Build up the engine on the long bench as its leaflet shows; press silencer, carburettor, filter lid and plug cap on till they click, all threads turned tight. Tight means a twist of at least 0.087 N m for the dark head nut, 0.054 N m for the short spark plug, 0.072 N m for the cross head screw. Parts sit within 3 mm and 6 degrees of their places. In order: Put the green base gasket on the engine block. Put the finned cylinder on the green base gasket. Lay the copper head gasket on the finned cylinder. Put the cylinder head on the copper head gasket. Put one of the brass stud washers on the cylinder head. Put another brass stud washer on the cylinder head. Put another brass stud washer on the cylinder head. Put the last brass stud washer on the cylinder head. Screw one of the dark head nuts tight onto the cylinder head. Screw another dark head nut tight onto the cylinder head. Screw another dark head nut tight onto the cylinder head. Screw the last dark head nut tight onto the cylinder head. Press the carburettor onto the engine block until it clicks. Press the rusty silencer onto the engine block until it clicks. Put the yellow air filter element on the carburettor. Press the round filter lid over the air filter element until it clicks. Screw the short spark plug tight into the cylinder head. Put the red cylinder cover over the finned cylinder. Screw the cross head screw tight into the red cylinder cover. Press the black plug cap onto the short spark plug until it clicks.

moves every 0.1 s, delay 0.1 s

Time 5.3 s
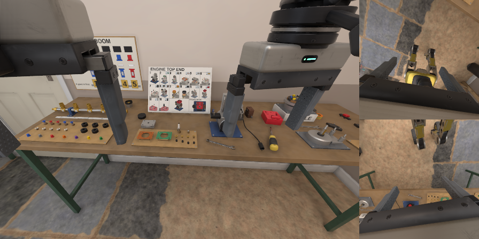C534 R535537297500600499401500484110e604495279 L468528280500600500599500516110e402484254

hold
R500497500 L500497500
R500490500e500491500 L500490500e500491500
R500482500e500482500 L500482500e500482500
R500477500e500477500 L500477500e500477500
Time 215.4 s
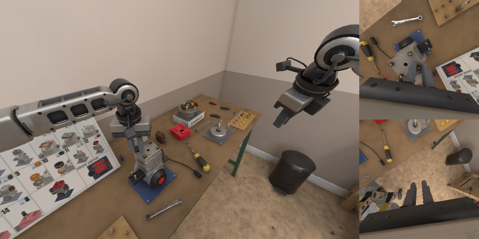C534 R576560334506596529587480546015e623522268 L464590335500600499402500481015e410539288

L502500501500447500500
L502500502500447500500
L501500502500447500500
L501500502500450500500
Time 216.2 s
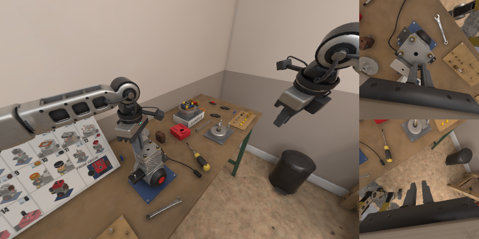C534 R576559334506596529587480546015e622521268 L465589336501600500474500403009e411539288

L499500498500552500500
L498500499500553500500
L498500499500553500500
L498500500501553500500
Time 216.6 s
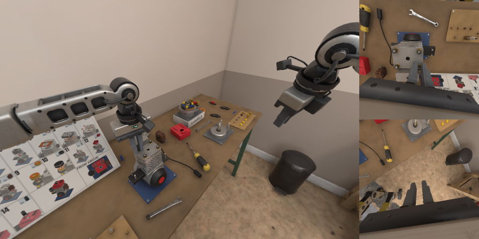C534 R576559334506595529587480546015e623521268 L464589335500600499415500448009e410538288

L498500500501553500500
L498500501500550500500
L499500501500531500500
L500500501501511500500
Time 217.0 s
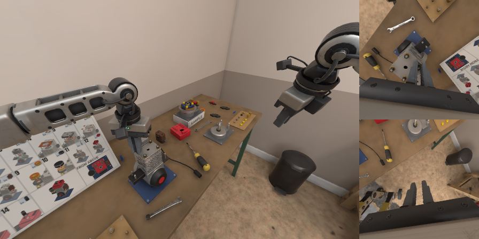C534 R576559334506595529587480546015e623521268 L463589335500600499402500519009e410538288

hold
hold
L502500501500477500510
L503500501500455500506
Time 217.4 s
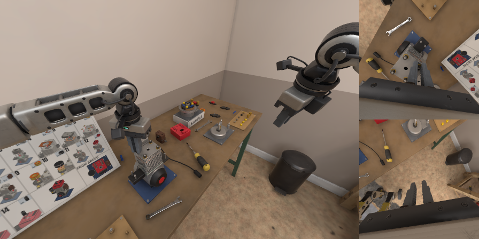C534 R576559334506595529587480546015e623521268 L463589335500600500402500519011e409538287

L503501501500446500500
L503501500500446500500
L502500501500446500500
L502500502500446500500
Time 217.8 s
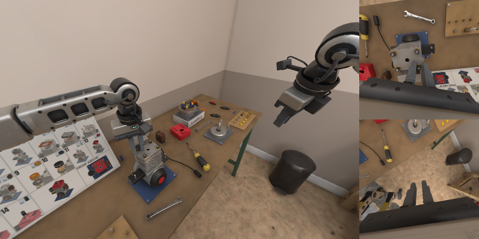C534 R576559334506596529587480546015e623521268 L465589335500600500418500443015e410539288

L502500502500446499500
L501500502500449499500e501498501
L500500501500468500500
L500499500500492500485
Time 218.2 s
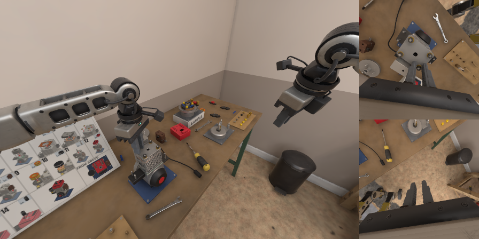C534 R576559334506596529587480546015e623521268 L465589336501600500479500402015e411539288

L500500499500521500500
L499500498500543500500
L498500498500553500500
L498500499500554500500
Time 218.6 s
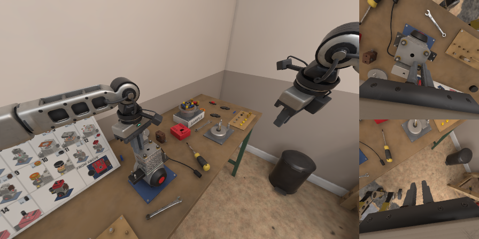C534 R576559334506595529587480546015e622521268 L465589335501600499443500418010e411538288

L498500499500554500500
L498500500501554500500
L498500501501554500500
L498500501501551500500
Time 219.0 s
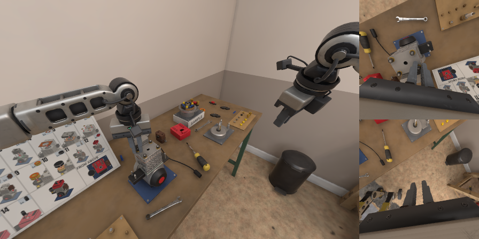C534 R576559334506595529587480546015e623521268 L464589335500600499401500484010e410538288

L499500501501532500500
L501500501501508500510
L502500501500480500505
L503500501500458500500
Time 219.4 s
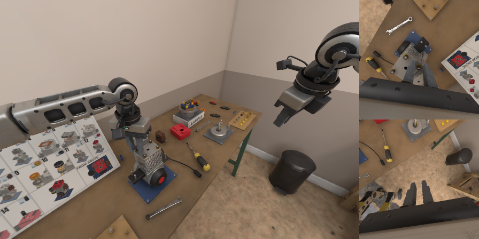C534 R576559334506596529587480546015e622521268 L463589335500600500401500517020e409538287

L503500501500448500500
L502500501500447500500
L502500501500447500500
L502500501500447500500
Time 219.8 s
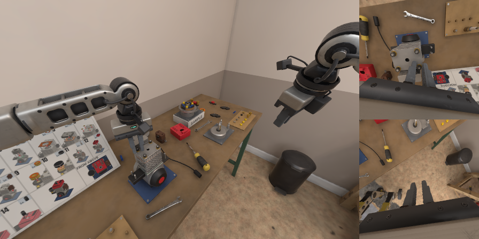C534 R576559334506596529587480546015e622521268 L464589335500600500417500445015e410538288

L502500501500447500500
L501500502500451500500
L500500502500469500500
L500500501500492499485
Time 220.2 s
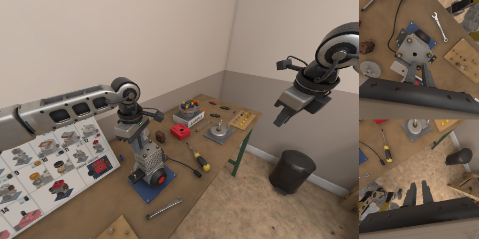C534 R576559334506596529587480546015e622521268 L465589336500600500475500403015e411539288

L500500499500520500500
L499500498500542500500
L499500498500552500500
L498500499500553500500
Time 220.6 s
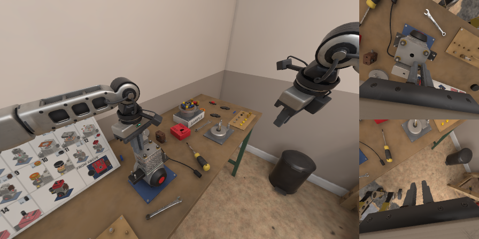C534 R576559334506596529587480546015e622521268 L465589335500600500441500419009e411539288

L498500499500553500500
L498500500500553500500
L498500500500553500500
L498500501501550500500
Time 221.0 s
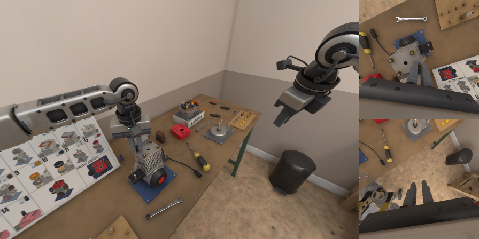C534 R576559334506595529587480546015e623521268 L464589335500600499401500485009e410539288

L499500501501531500500
L501500501500507500510
L502500501500480500506e500496500
L503500500500458500500
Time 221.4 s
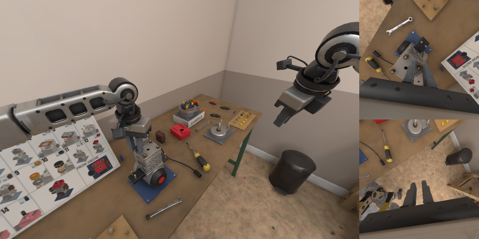C534 R576559334506596529587480546015e623521268 L464589335500600499401500517019e410538287

L502500500500449500500
L502500501500447500500
L502500501500447500500
L502500501500447500500
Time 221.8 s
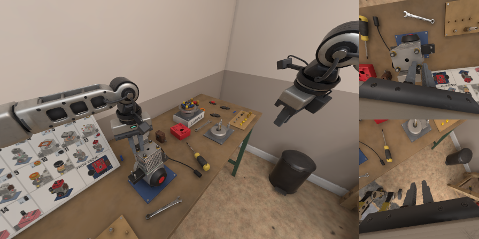C534 R576559334506596529587480546015e622521268 L464589335500600499417500445015e410537288

L502500502500447500500
L501500503500450500500
L500500502500469500500
L500500500500493500485
